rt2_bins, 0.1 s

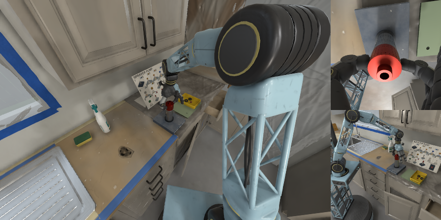R 629 290 1088, 0 0 -100, 77 -64 0, 49, tips 0 -39 164, 30 106 171, 0 33 160, -30 96 176. Base. Head 10 44. Camera 22 218 1640, 71 12 -70, 17 -99 0

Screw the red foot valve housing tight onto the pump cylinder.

0 128 128 128 128 128 94 199 128 128 128 128 128 128 128 128 128 128 128 128 128 128 128 128 128
